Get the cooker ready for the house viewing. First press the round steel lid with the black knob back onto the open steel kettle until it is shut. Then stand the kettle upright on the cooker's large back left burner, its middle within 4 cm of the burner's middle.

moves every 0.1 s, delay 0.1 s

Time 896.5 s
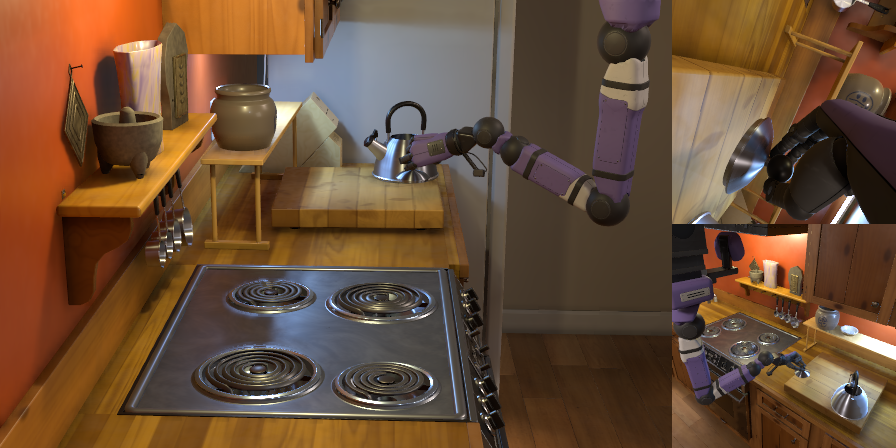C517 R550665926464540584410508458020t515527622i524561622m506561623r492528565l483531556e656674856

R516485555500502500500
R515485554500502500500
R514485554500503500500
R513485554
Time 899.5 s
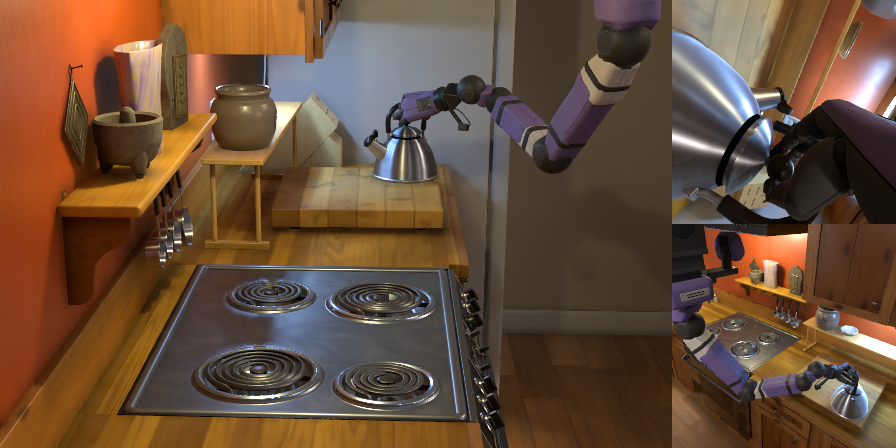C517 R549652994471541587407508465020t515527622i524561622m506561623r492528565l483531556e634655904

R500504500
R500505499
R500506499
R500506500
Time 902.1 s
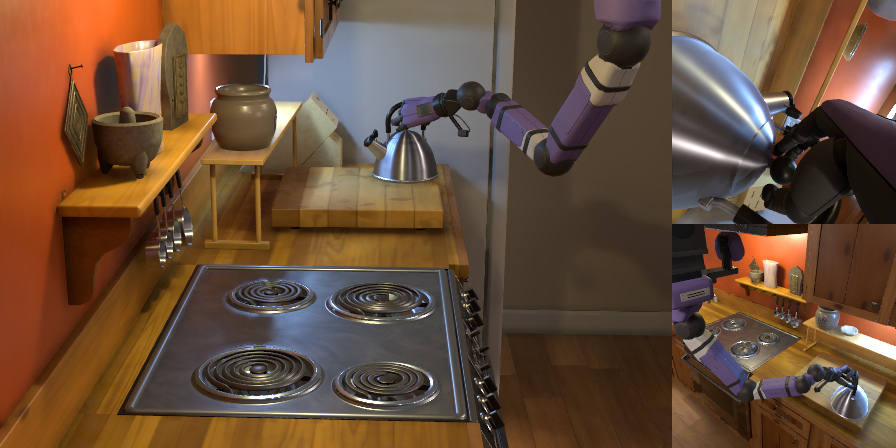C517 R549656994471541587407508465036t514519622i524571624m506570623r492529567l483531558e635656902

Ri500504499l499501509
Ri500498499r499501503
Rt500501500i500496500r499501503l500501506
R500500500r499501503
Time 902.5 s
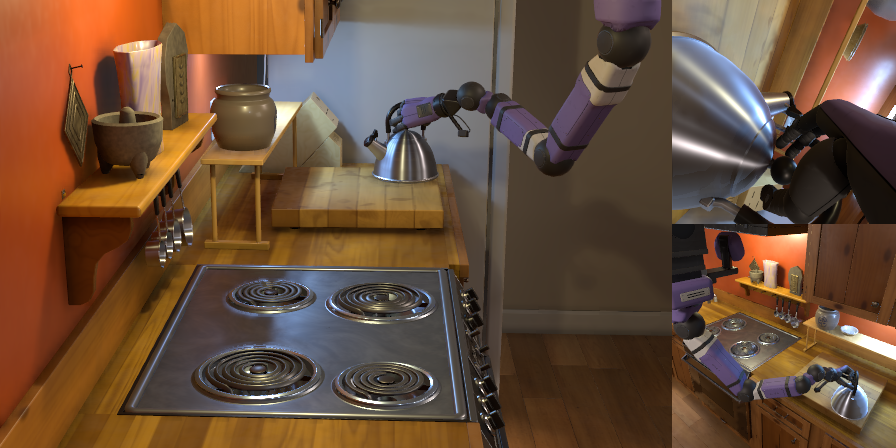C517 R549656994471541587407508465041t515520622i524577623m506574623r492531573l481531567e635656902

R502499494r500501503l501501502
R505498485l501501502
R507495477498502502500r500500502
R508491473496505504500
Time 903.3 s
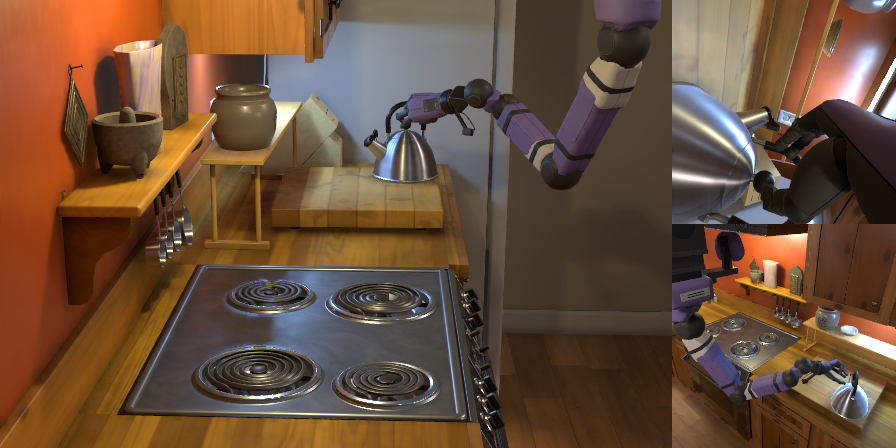C517 R554651980477546586403496477040t515520622i524575623m506575623r491532578l482532570e637662892

R502490490490514510500
R502491491490514510500
R502490493490514511500
R502490494490514511500
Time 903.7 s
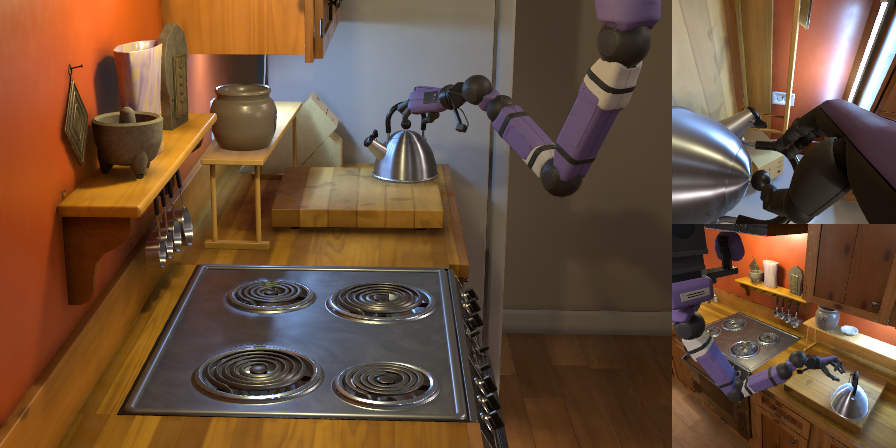C517 R555647975486556582402480498040t515520622i524575623m506575623r491532578l482532570e636665886

R501490496490514510500
R500491497490514510500
R500490500490514510500
R500491501490514510500
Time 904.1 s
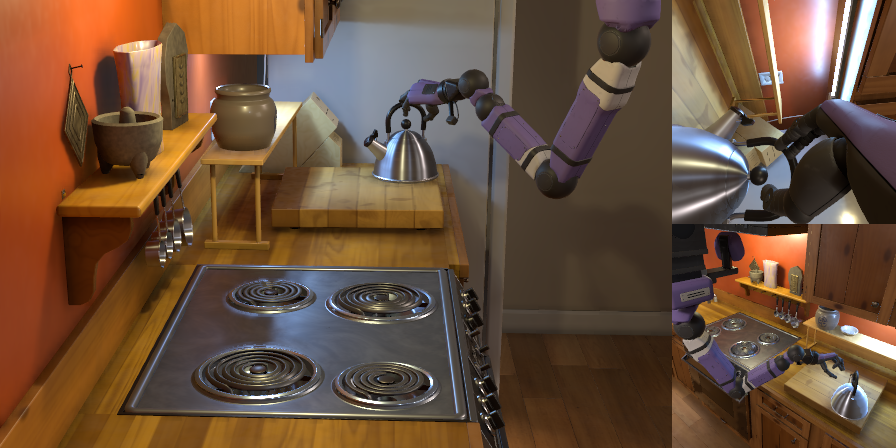C517 R555644973492566574408467520040t515520622i524575623m506575623r491532578l482532570e633665883

R500491504490514510500
R499492505489514510500
R499491508489514510500
R497491510490514510500
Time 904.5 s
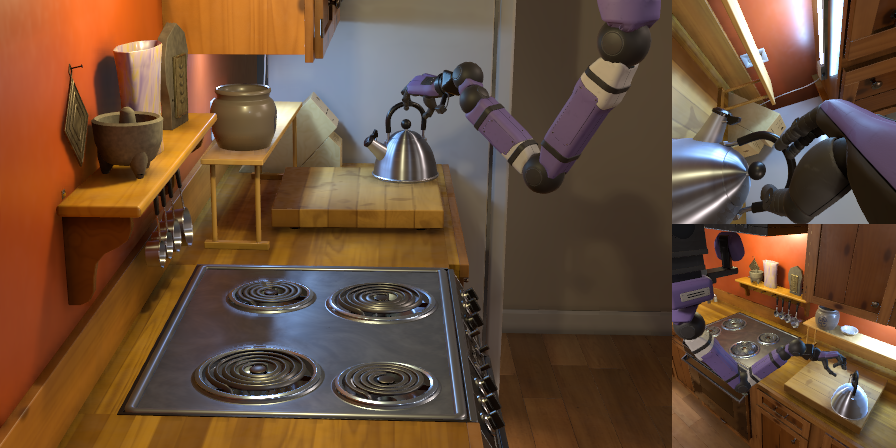C517 R555641974495576565419459542040t515520622i524575623m506575623r491532578l482532570e625662883

R497492512490515509500
R497491514490515509500
R497490516489514510500
R497491517489514510500
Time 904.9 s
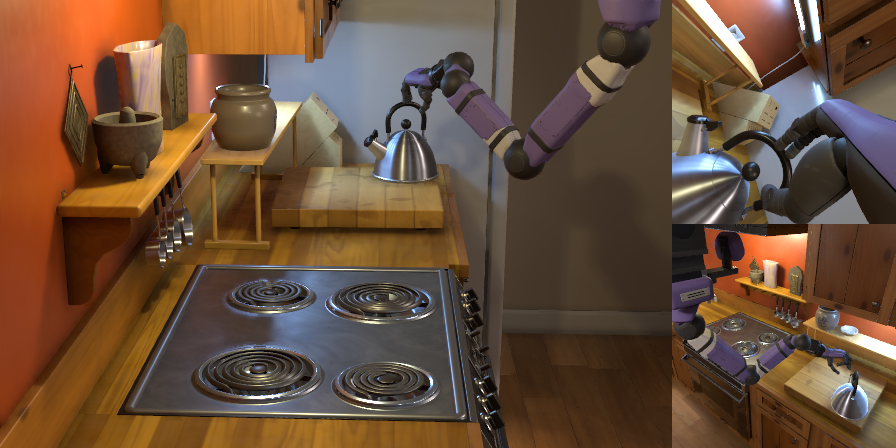C517 R554637979496584554435456562040t515520622i524575623m506575623r491532578l482532570e614655888

R496491518489514510500
R495491518490514510500
R497492519491513509500
R497493517492511508500
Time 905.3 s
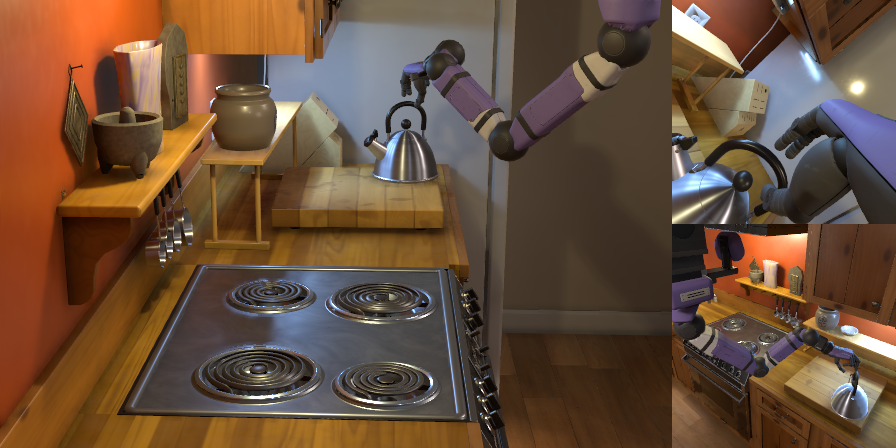C517 R552634985492590542455459579040t515520622i524575623m506575623r491532578l482532570e606645895

R497495514493509507500
R498496510495507505500
R499497506497504503500
hold
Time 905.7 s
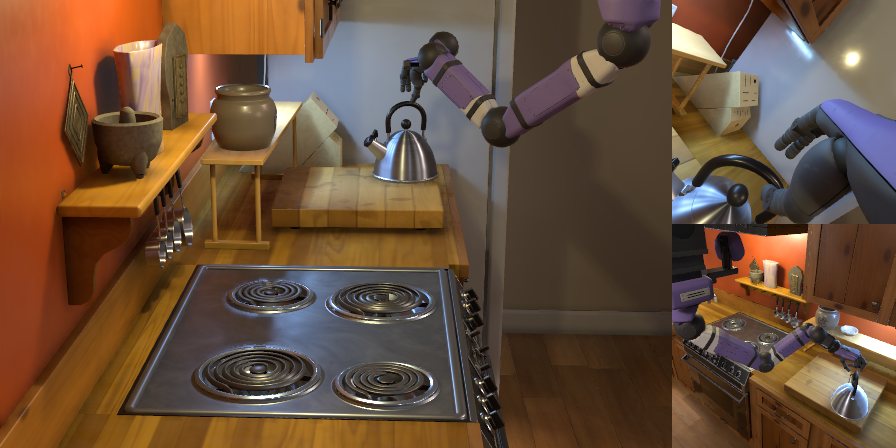C517 R551632990489593535469463587040t515520622i524575623m506575623r491532578l482532570e602638900

hold
hold
R497508502t500505500i500494500m500495500
R495515505
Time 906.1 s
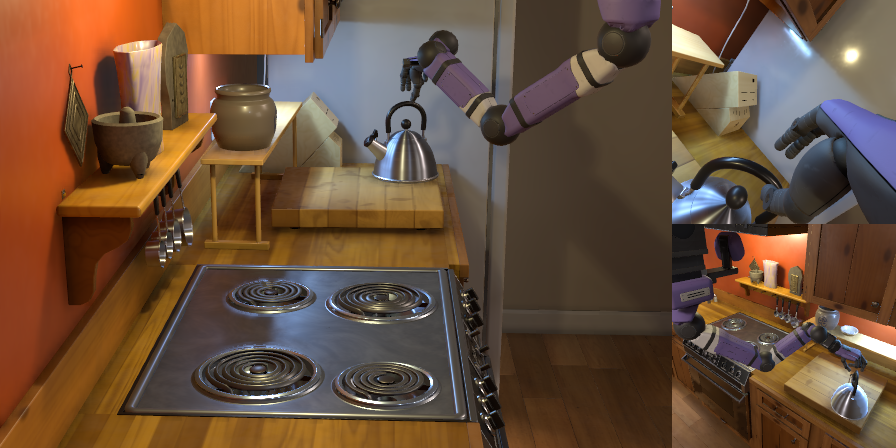C517 R551632991488593535469463588039t515520622i524574623m506574623r491532578l482532570e601637900

R496521507t500505500i500493500m500495500
R496520507t500505500i500494500m500495500
R497519507501500501500t500504500i500494500m500495500
R498516506t500505500i500493499m500495500
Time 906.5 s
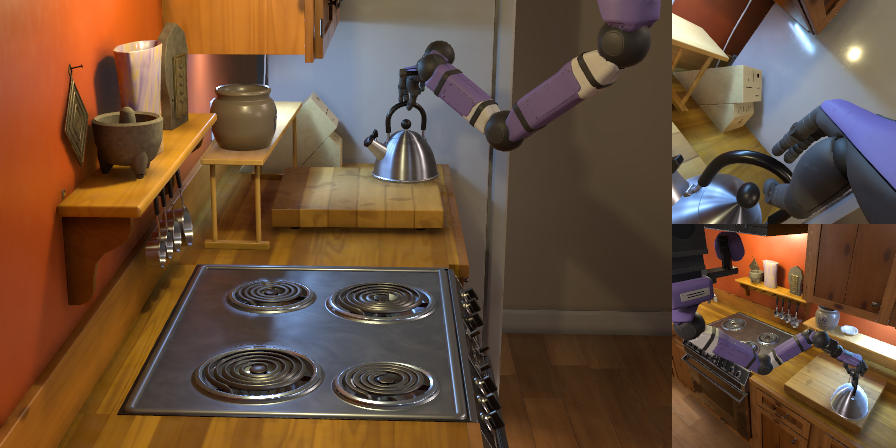C517 R549640993489593535469463588025t515527622i524566623m506567623r491532578l482532570e604640899

R500510504t500505500i500494499m500495500
Rt500505500i500495499m500495500
Rt500505500m500495500
Rt500505500i500496499m500495500
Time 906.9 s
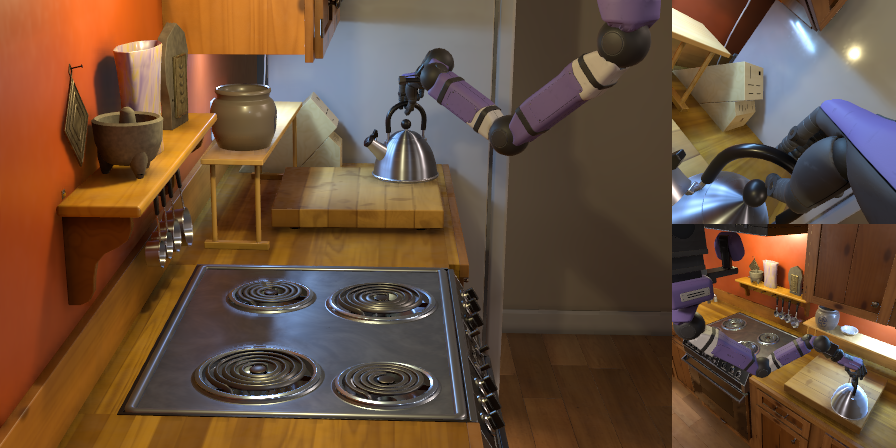C517 R549643995488593536470463588012t515533622i524559622m506561623r491532578l482532570e606643899

Rt500505500i500501500m500495500
Rt500505500i500501500m500495500
Rt500505500m500495500
Rt500505500i500505501m500496500
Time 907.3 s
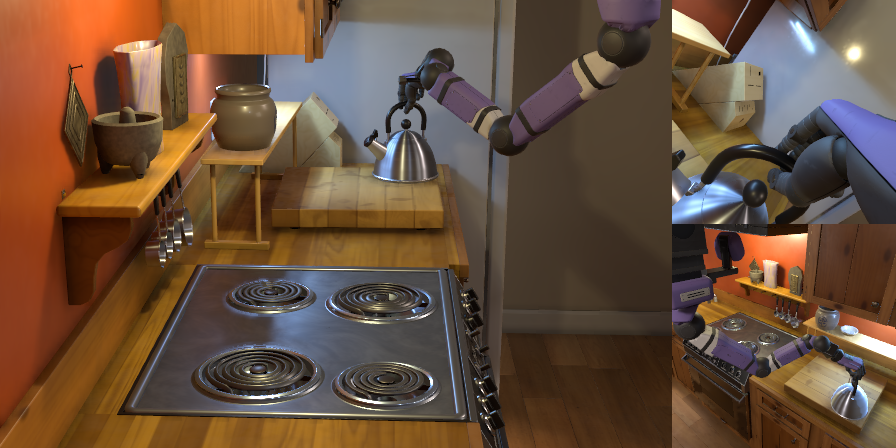C517 R549643995488593536470462588003t515539622i524559622m506554623r491532578l482532570e606643899

Rt500501499m500499499
Rt501511495i499497500m500494497r500499498l501500499
Rt503523488i498488497m499488493r500499496l501499497
Rt505532480i497482494m498482490r500499496l502499496
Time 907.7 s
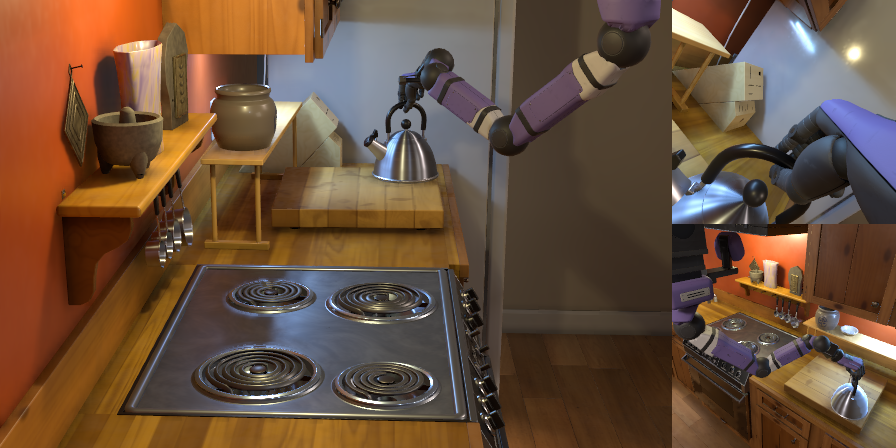C517 R549644995488593536470462588000t516543621i523560622m506552622r492531577l482532570e606643899

Rm498482489r500499496l502500496
Rr500499496l502500496
Rt504529482r500499496l501500496
Rr500499496l501499496
Rr500499496l501500496
Rr500499496l501500496
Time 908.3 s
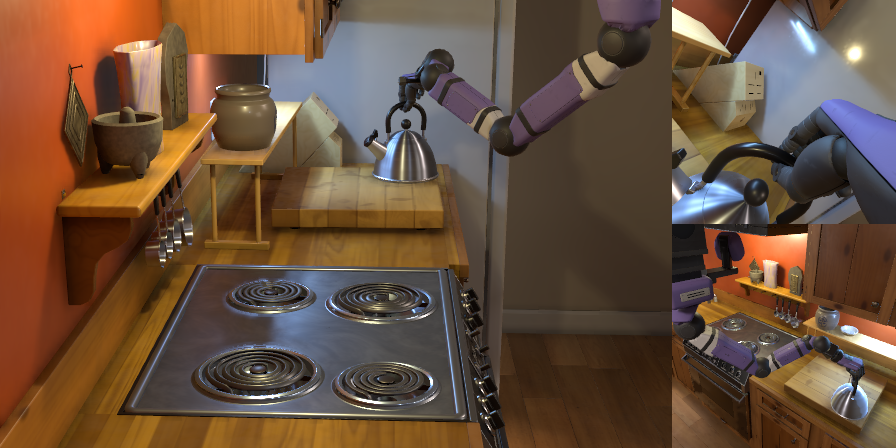C517 R549644995488593536469463587000t516546620i522556621m506550622r492529570l483530561e607643899

Rr500499496
R500495500r500500496l500500498
R500490500
R499483500
R499476501t504529482r500500497
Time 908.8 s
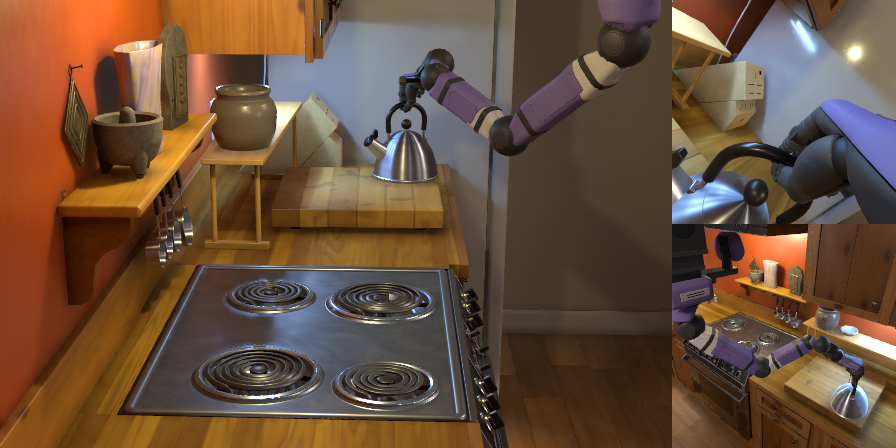C517 R549644994488593535469463588000t516545620i522556621m506550621r492529566l483531557e606643899

R499474501
R499475500
R499474500
R500478500
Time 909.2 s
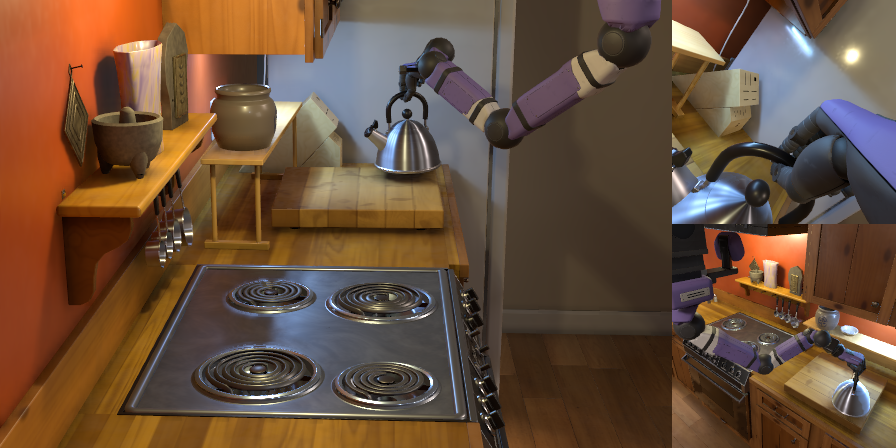C517 R549636994488593536470462587000t516545620i522556621m505549621r492528564l483531557e603638901

R500485500
R500492500
hold
Rt502529482m499485491
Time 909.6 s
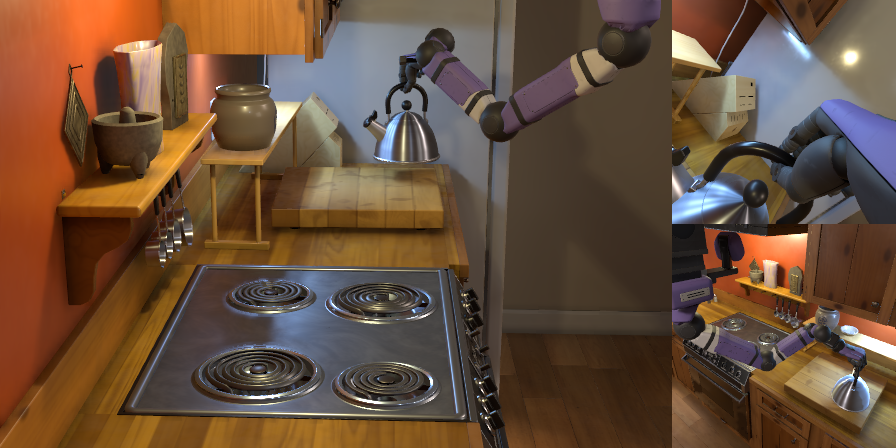C517 R549630994488593536469462587000t516545620i522556621m505549621r492528564l483531557e601635902

R499497501499500500500
hold
hold
R500495500
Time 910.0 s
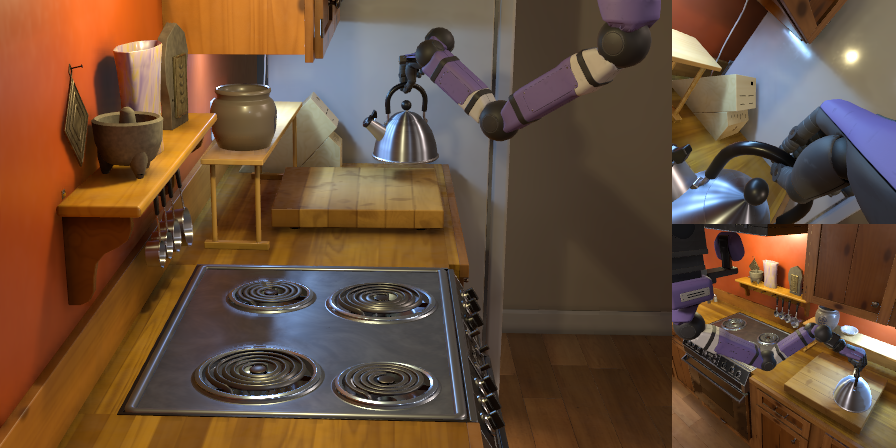C517 R549631994488593535469463588000t516545620i522556621m506549621r492528564l483531557e601634902

hold
B500501500
B500505500
B499510500
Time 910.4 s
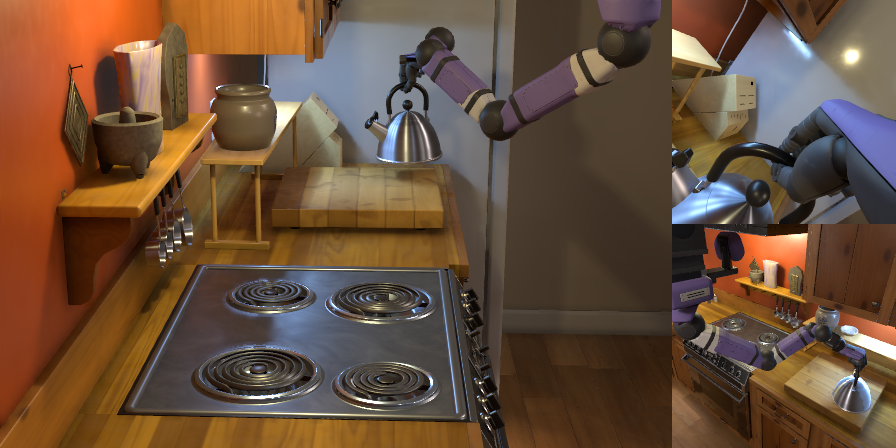C517 R549630994488593535469463588000t516545620i522556621m506549621r492528564l483531557e601634902

B499516500
B500521500
B500527500
Rt501528483 B499532500
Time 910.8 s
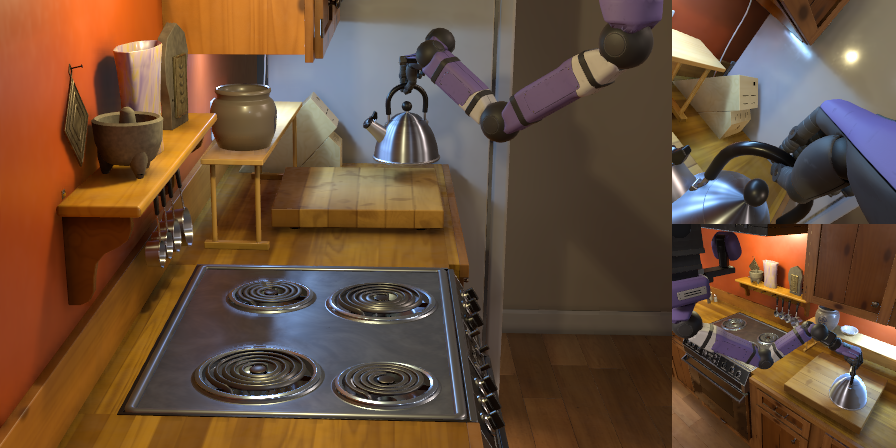C517 R549630989488593535469463588000t516545620i522556621m506549621r492528564l483531557e600634897

B499538500
B499543500
B499547500
B499551499
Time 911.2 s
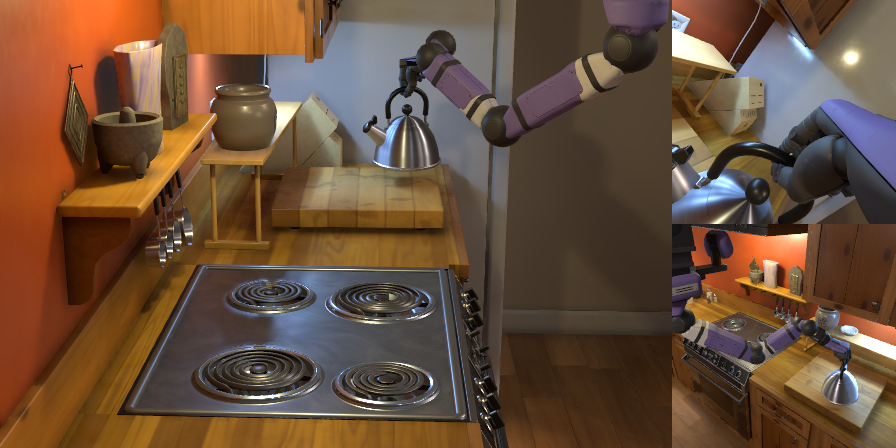C517 R548630974488593535469463588000t516545620i522556621m506549621r492528564l483531557e599634882

B498555499
B498560500
B498564500
B499567500
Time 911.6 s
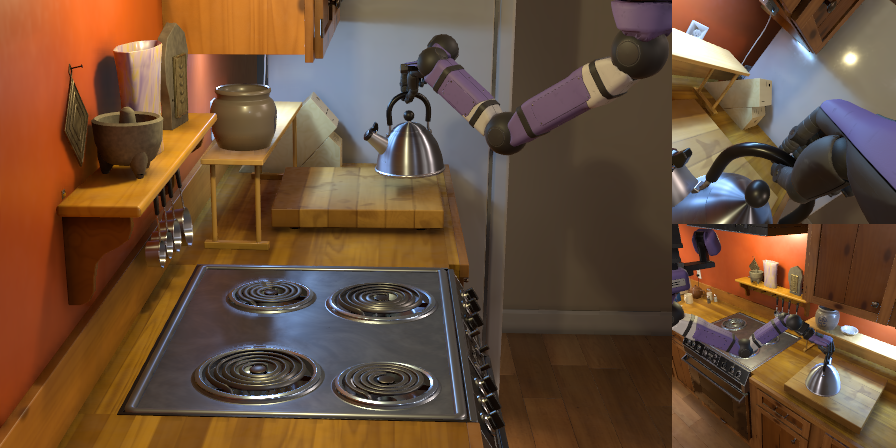C517 R548630953488593535470463588000t516545620i522556621m506549621r492528564l483531557e599634861

B498570500
B498572500
B498575499
B498577499
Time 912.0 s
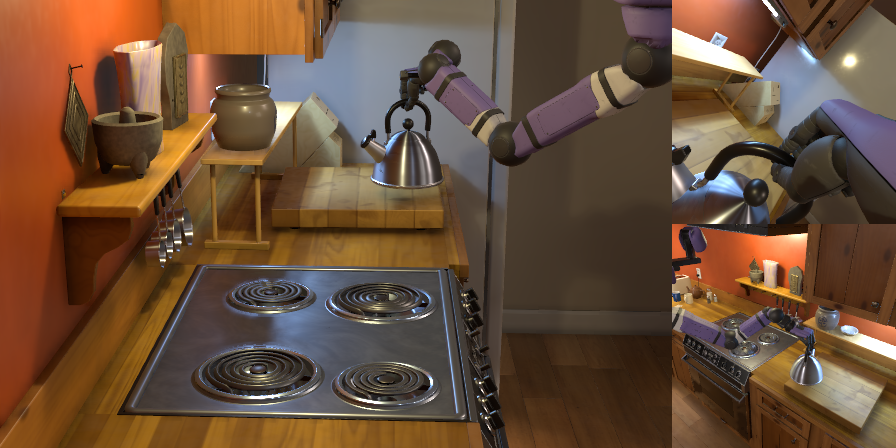C517 R546630925488593535470463588000t516545620i522556621m506549621r492528564l483531557e597634833

B498579500
B498579500
R499496500 B498580500
B498581500
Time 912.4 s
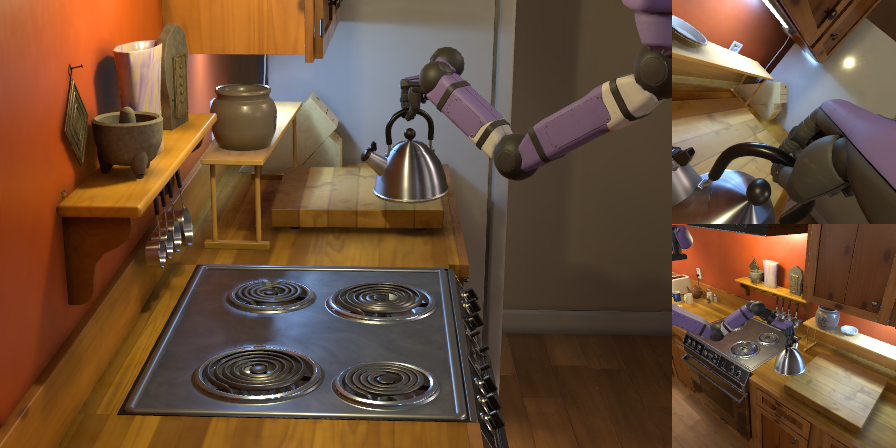C517 R544630893488593535470463588000t516545620i522556621m506549621r492528564l483531557e595634801

B498581500
B497581499
B497580499
Rt500528483m499486491 B498579500
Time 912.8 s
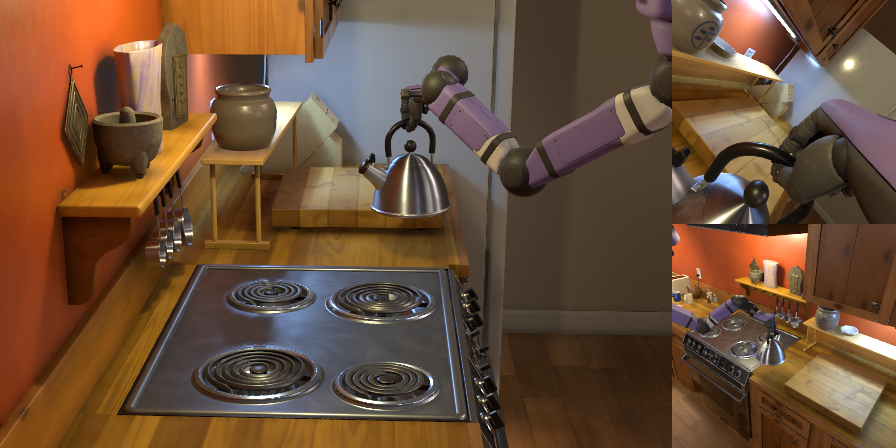C517 R543630861488593535470463588000t516545620i522556621m506549621r492528564l483531557e594634769

B498577500
B498575500
B498572499
B498570500
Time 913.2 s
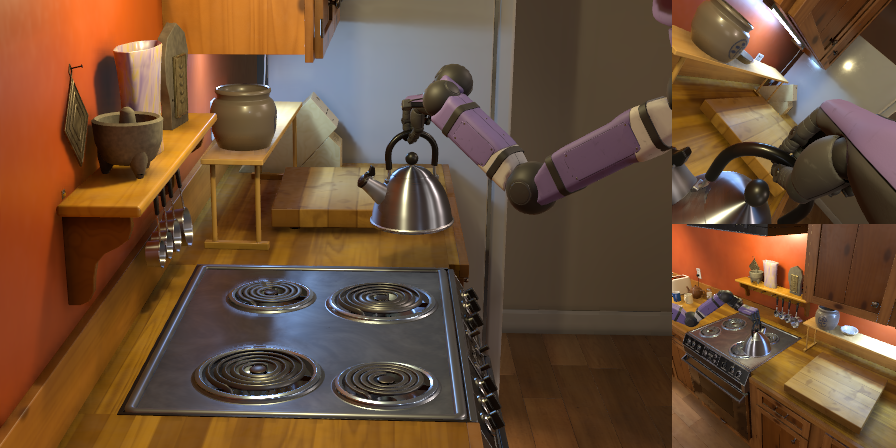C517 R542631830488593535470463588000t515545620i522556621m506549621r492528564l483531557e592634738

B498567500
B498564500
B498560499
B498556500
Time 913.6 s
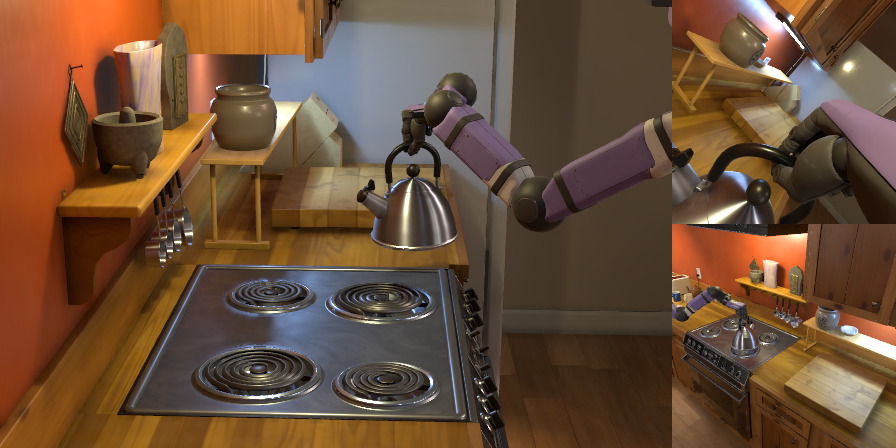C517 R540630803488593535470463588000t515545620i522556621m506549621r492528564l483531557e591634710

B499552500
B499547500
B499543499
B499538500
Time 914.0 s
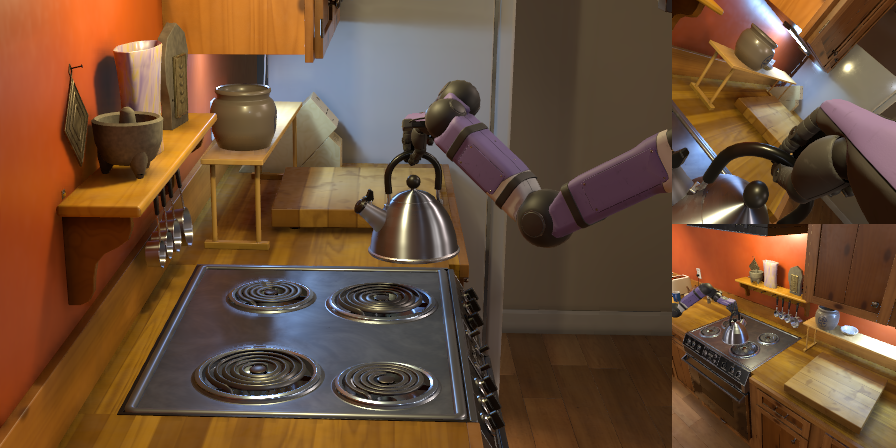C517 R539630781488593535470463588000t515545620i522556621m506549621r492528564l483531557e590634689

B499533500
B499527500
B499521500
B499516500
